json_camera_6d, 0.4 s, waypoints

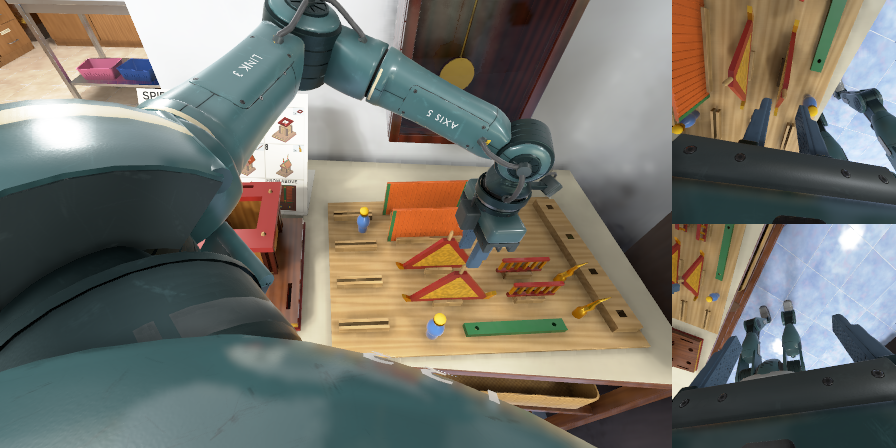R 375 94 151, 0 66 75, 66 56 -50, 110. L 231 48 550, 0 66 75, 4 75 -66, 30. Base. Head 49 49. Camera 630, 0 -66 -75
{"right": {"position": [0.375, 0.094, 0.151], "rotation": [0.752, -0.495, 0.436, 0.660, 0.564, -0.497], "gripper": 0.110}, "left": {"position": [0.231, 0.048, 0.550], "rotation": [0.999, -0.031, 0.024, 0.039, 0.747, -0.663], "gripper": 0.030}, "base": [0.000, 0.000, 0.000], "head": [0.851, 0.848]}

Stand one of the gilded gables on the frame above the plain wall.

{"right": {"position": [0.375, 0.094, 0.151], "rotation": [0.752, -0.495, 0.436, 0.660, 0.564, -0.497], "gripper": 0.110}, "left": {"position": [0.233, 0.106, 0.615], "rotation": [0.999, -0.029, 0.027, 0.039, 0.749, -0.661], "gripper": 0.030}, "base": [0.000, 0.000, 0.000], "head": [0.851, 0.848]}
